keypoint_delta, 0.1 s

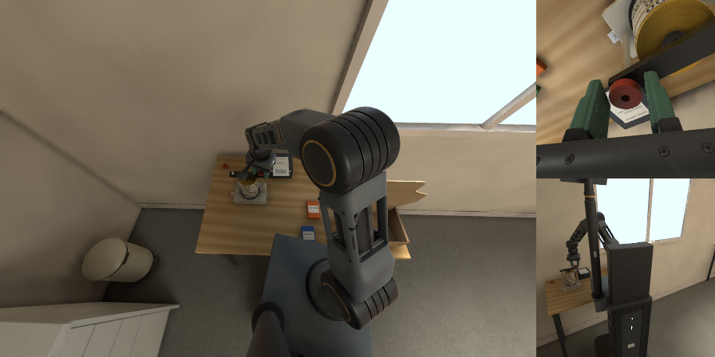R -26 580 399, 0 100 -1, -91 0 42, 38. Base. Head 13 58. Camera 782, 0 85 53, 100 0 0

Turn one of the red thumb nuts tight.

R501499500478500510521500490 B500500500
